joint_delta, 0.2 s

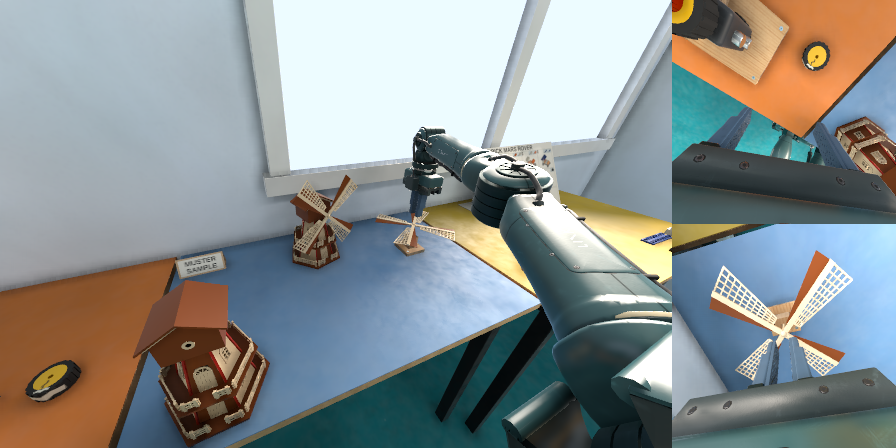R joints 101 37 -103 22 -80 96 -104, 588 -496 141, -1 0 -100, -100 2 1, 16. L joints 127 74 -112 111 104 -99 57, 385 360 171, 0 -1 -100, 35 -94 1, 87. Torso joints 256. Base. Camera 113 -35 449, 80 -33 -50, -38 -92 0

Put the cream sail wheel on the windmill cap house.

R493474500444499501469500
